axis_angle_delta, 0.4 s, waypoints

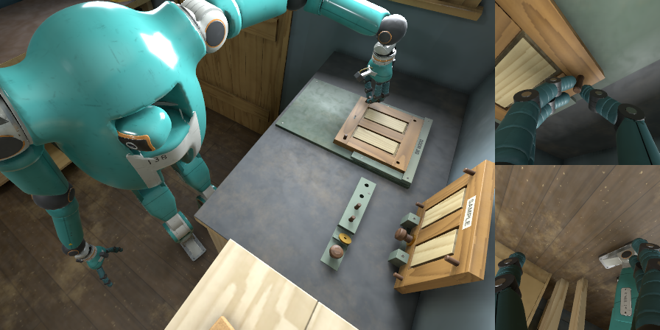R -34 -403 358, 23 4 -97, -78 61 -16, 126, tips 0 -75 146, 12 74 147, -12 74 147. L 391 647 909, 12 17 -98, -86 51 -2, 7, tips 0 11 146, 12 -10 148, -12 -17 146. Base. Camera 540 -124 1461, -39 39 -83, 72 70 -1

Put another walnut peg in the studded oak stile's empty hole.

left position: -0.1 0.0 1.2; rotation: 0.58 -0.33 -0.75 3.3; gripper: 1.6; thumb: 0.0 0.5 -0.1; index: 0.0 -0.4 -0.2; middle: 0.0 -0.6 0.0
